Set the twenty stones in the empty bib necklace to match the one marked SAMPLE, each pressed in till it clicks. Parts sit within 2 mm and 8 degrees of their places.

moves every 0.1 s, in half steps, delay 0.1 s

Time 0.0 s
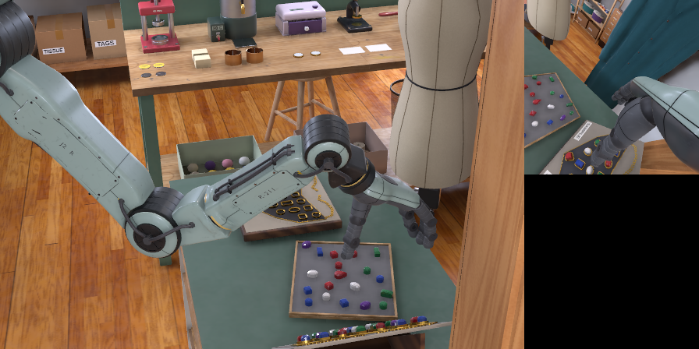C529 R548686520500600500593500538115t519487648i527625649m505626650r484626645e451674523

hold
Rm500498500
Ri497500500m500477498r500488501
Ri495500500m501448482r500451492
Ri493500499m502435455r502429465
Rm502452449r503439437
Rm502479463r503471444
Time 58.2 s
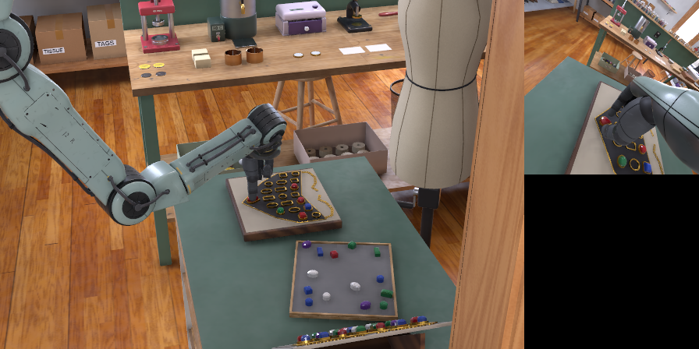C529 R489730641495600495499505600011t519535648i521577650m508552587r487548578e428686566

R500508492
R500518498m500500501
R500522500
R500526498
R499534496
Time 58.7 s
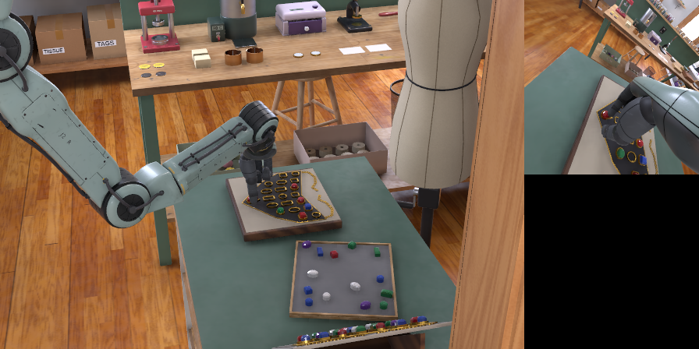C529 R489731639501600491498509600010t519534648i521575649m508552589r487548579e425687565

Ri499504501
R499532494
Ri499507502
hold
R498528492t500501500i499506502
R498514492t500503500i499503501
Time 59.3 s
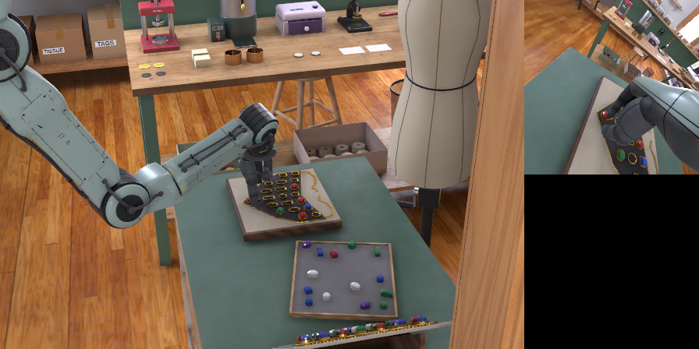C529 R489731639501600493498507600009t519534648i521573649m508552589r487548579e425687565

R498498492t501513497i501492498m500500498r500500498
R499482496t503525492i504479493m500500496r500500496
R503470495t503528490i505474490
R513474473500502502500t501516494i502486494m500500496r500500496
R525488444501504504500t498487504i497512504m500500504r500500504
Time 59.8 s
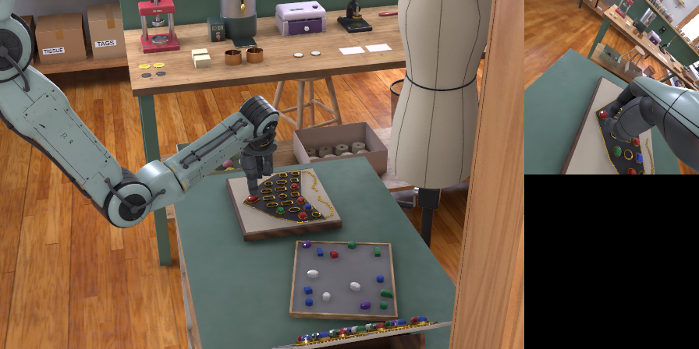C529 R490727637501600490499510600000t521550645i524563646m508552586r487548576e426687565

R540498416503506505500t498485504i497513505
R551502400505508505500t499486503i498512504m500500504
R553502393505510505500m500500501
R552500393506510507500
R550500394504508507500i500501500
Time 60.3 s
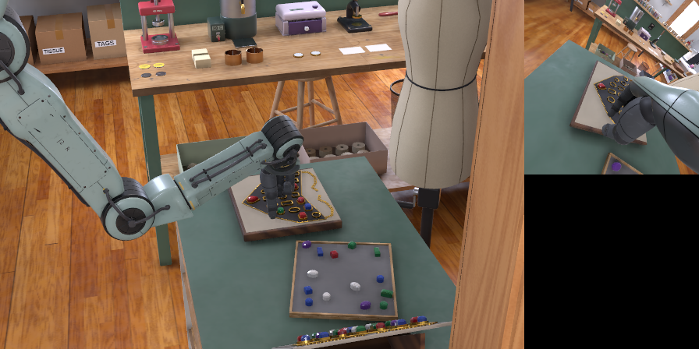C529 R502726613496600495506505600009t519536648i521576650m508552589r487548580e429688556

R552502393503508505500t500500501
R553506393505508505500
R552512395505508505500t500501500
R546518405503506504500
R538526419503506504500
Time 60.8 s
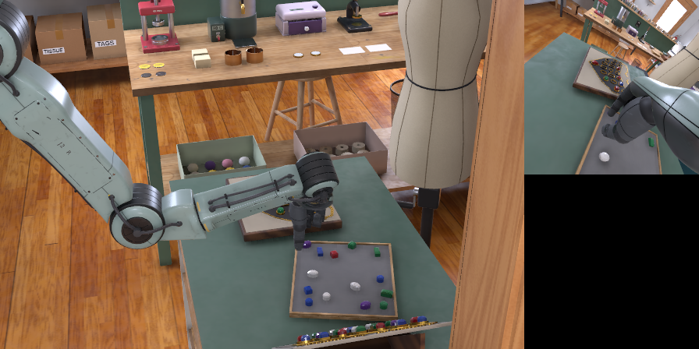C529 R516728584490599502513500599009t519536649i521576650m508552589r487548580e437685545

R529528443
R517526466500502502500
R507514484
R501504496
hold
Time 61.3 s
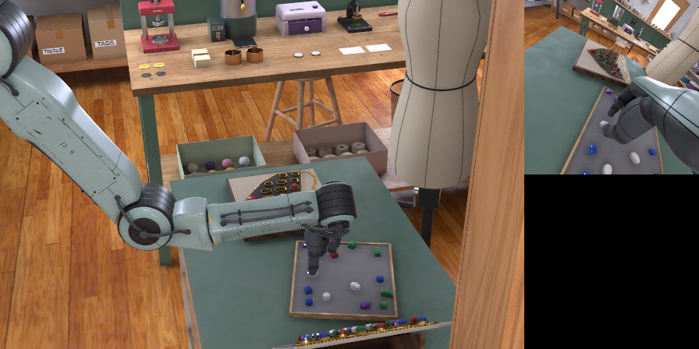C529 R521734572487599504515498599009t519536648i521576650m508552589r487548580e443682539

hold
R498510502
R500518500500496498500
R500520500
R500518500
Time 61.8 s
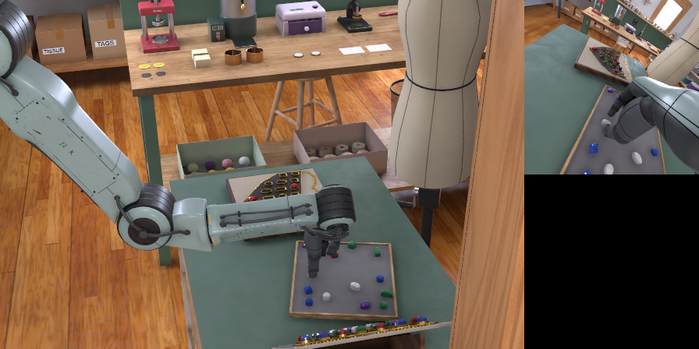C529 R521737572488599503514498599009t519536648i521576650m508552589r487548580e443682539

R498518500
R500514500
hold
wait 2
Rt500502501i500496500
Rt499503500i500495500
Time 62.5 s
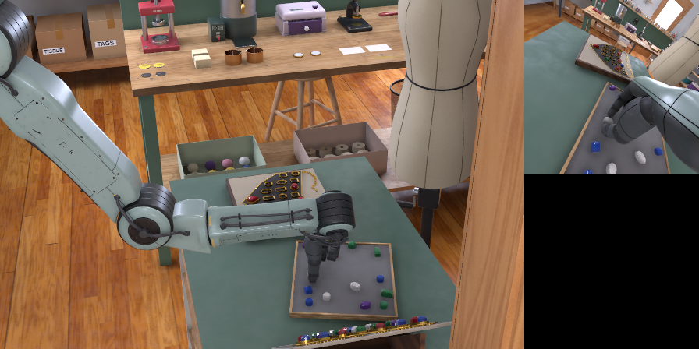C529 R521739572489599503514498599009t520537648i521576650m508552589r487548580e443682539

Rt499504500
R498506502500500502500t500502499
Rt500504499i501496499m500500498r500500498
Rm500500497r500500497
R500502502m500500496r500500496
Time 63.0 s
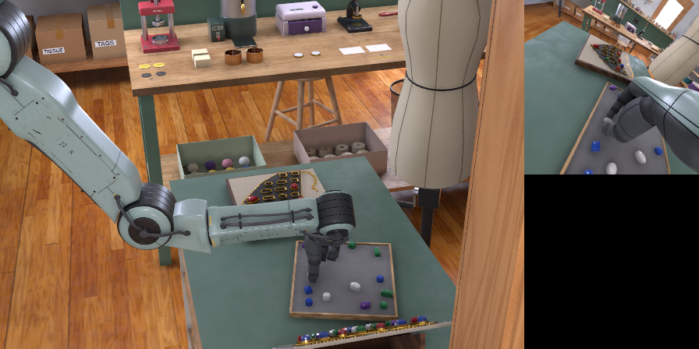C529 R521739572488599503514499599004t519538648i521571650m508552589r487548580e443681539

R500500500m500500497
R498496500r500501498
R498492500m500500499
R500492500m500500499
hold
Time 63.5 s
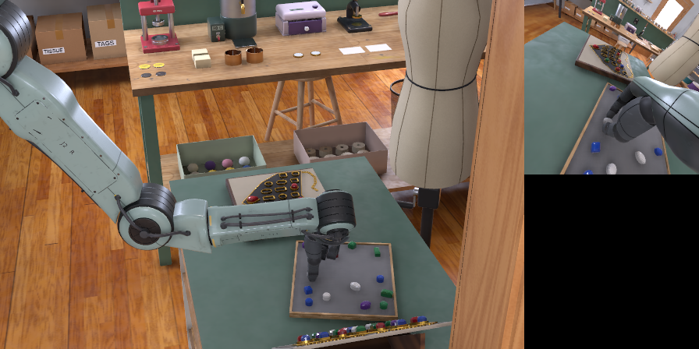C529 R521739572488599503514499599003t520539648i522570650m508552585r487549575e443682539

hold
hold
R500488500
R499476504
R493476524500498500500
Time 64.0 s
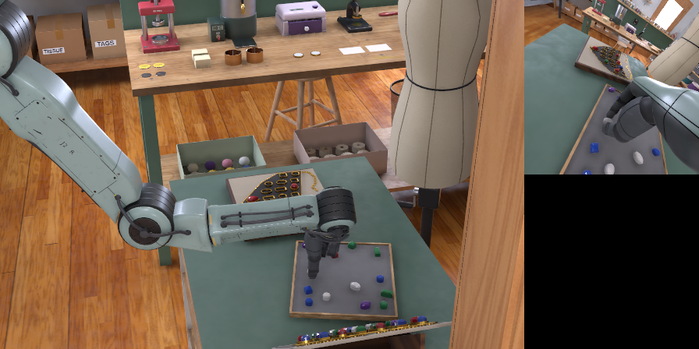C529 R521736572488599503514498599003t520539648i522570650m508552584r487549575e443682539

R484484550500496500500
R475492579500494500500
R471496598500492500500
R470492604500492500500
R470486602500492500500
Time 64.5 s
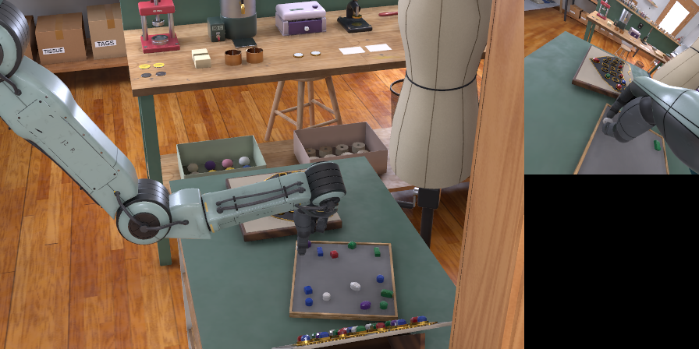C529 R515733591488599502508499600003t520539648i522570650m508552584r487549575e440683546

R468482603500492500500
R468482603502494500500
R468488603502494500500
R470494602502492500500
R473498595502492502500
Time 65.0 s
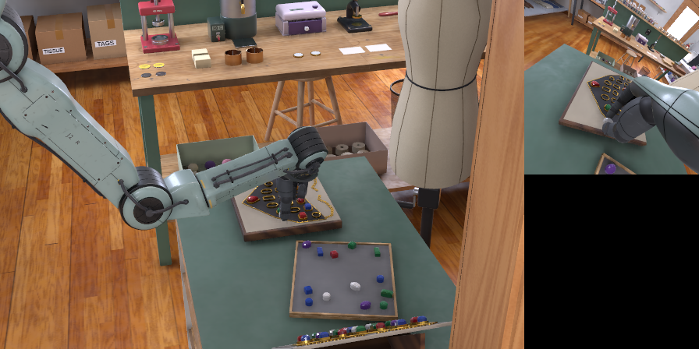C529 R506729620488599501501500600003t520539648i522570650m508552584r487549575e438683557

R476502583502494500500
R482506561502496500500
R488510539
R493508518
hold
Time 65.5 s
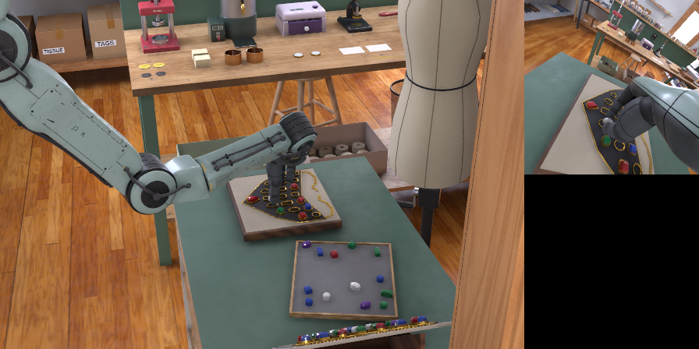C529 R501731638488599500497499600003t520539648i522570650m508552584r487549575e439680566

hold
hold
hold
R500508498
R500516498500498500500
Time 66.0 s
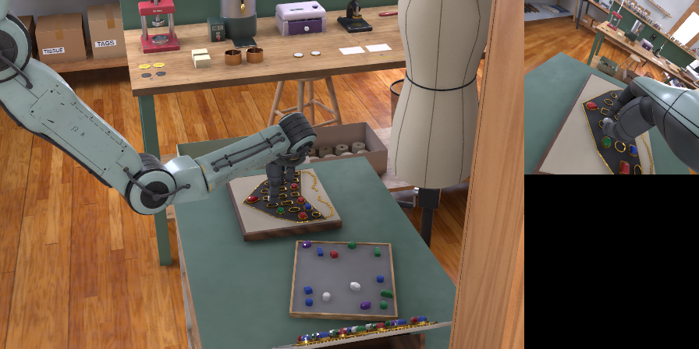C529 R501731638488599501497499600003t520539648i522570650m508552584r487549575e439680566

R500516500
R500510500
R500508500
R500506500t501503499
hold
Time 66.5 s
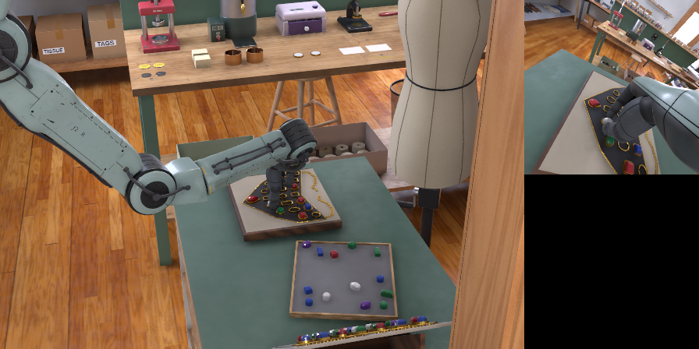C529 R501734637488599501496499600003t520539648i522570650m508552584r487549575e439680566

hold
Ri500499500
R500502500t500501500
Rt500499500i500501500
R500498500
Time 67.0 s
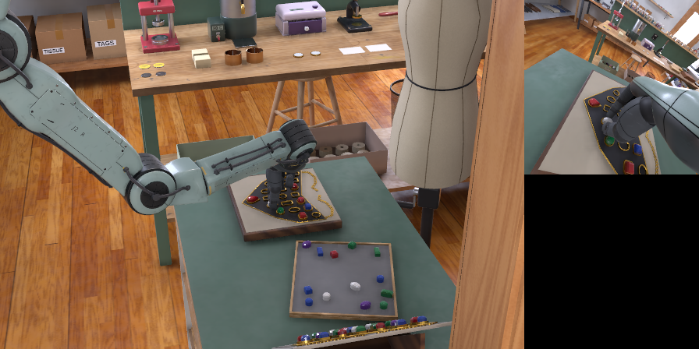C529 R501735637488599501496499600003t520539648i522570650m508552584r487549575e439680566

R500494500t500499500i500501500
R500488500t500499500i500501500
R500480500t500496500i500504500m500500501
R499478496498500498500i499506500m500500503r500499502
R498482482487500486500r500499503
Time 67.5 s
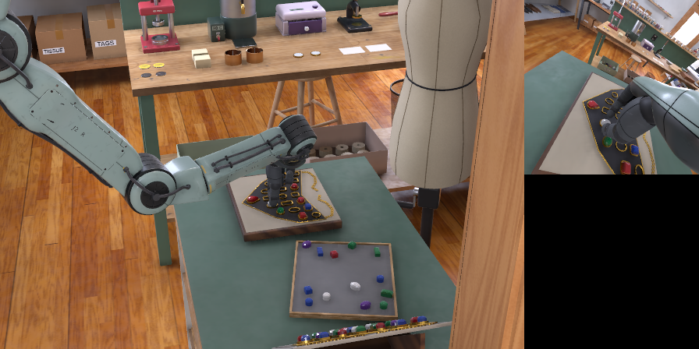C529 R501731637488599501496499600007t520536648i522573650m508552585r487549575e439680566

R498488470479498476500m500500503r500499504
R499498478484498481500m500500502
R498510492m500500502
R502516500
R502520500
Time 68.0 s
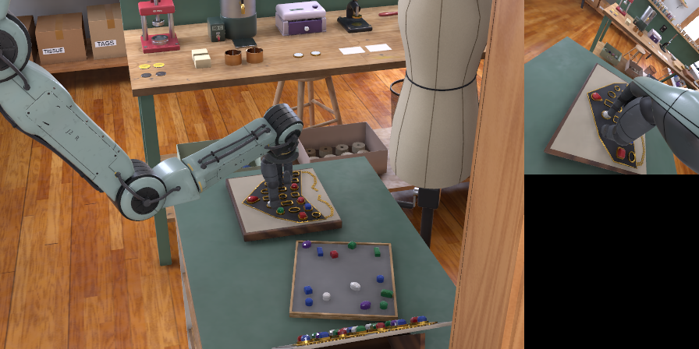C529 R501731632501600490496510599011t520534648i521577650m508552589r487548579e434683565

R500526498i499502500
R499532496i499504501
R501532496i499506501
Ri498507502
Ri498509503
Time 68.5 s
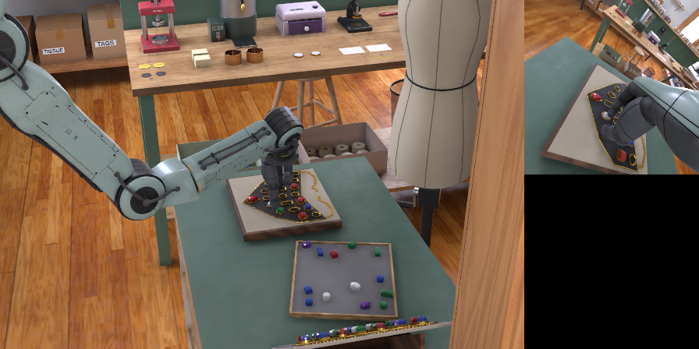C529 R501732633501600492496508600009t520534648i522572648m508552589r487548579e434683565

R500530492i498510503
R500528492t499501501i498509503
R501514494t500502500i499505502
R501498494t501511497i501495499m500500498r500500498
R501484496t502521494i503483495m500500496r500500496
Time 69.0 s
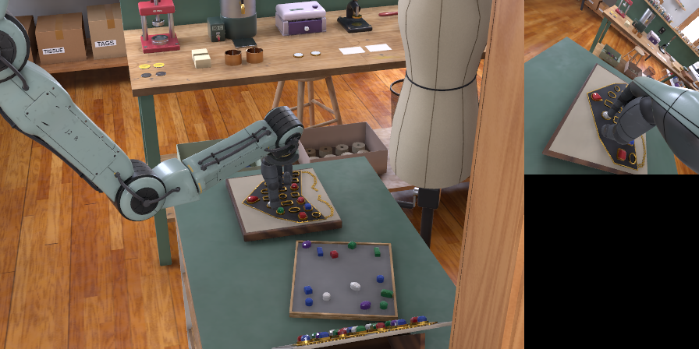C529 R501731632501600491496509600009t520536649i521575650m508552589r487548579e434683565

R503470493t500499501i500501501m500500501r500500501
R504472471500506500500
R511488443502512502500t499488503i498511503m500500503
R517498413503516504500
R523500393503520505500
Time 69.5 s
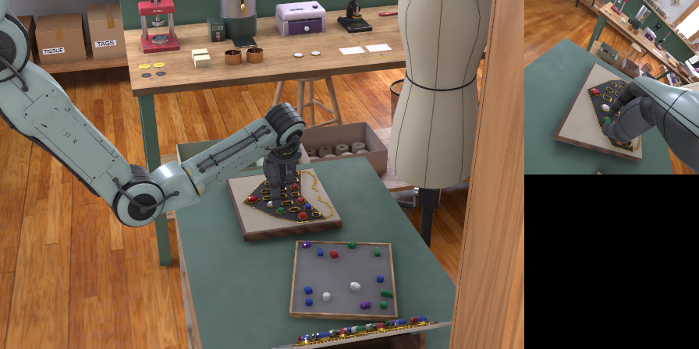C529 R503726623500600492502509600008t520537649i521576650m508552590r487548580e433684562

R524502387505522505500
R523502385505522505500
R521502385503522505500
R521500385503522505500
R521502385505522503500
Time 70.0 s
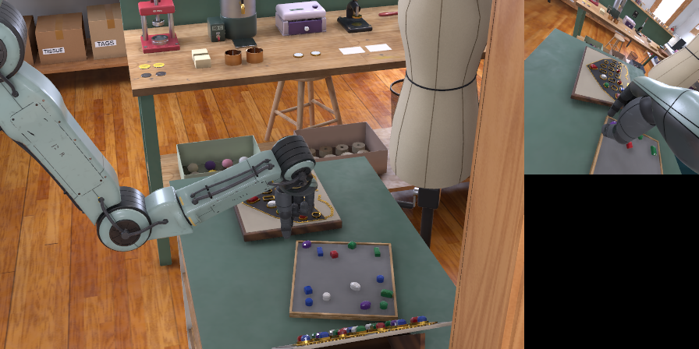C529 R509726592494600497523504597009t520536649i521576650m508552590r487548580e430688548

R523504385505522503500
R521506385503522505500
R522510389503520504500
R520520400504518501500
R517528413502516502500
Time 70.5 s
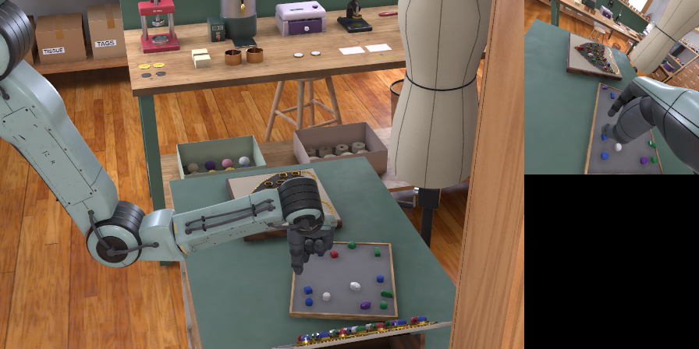C529 R515728561491599505542500591009t520536649i521576650m508552590r487548580e429689537

R511530436500512502500
R506524462500508502500
R503514485500504500500
R502504498
hold
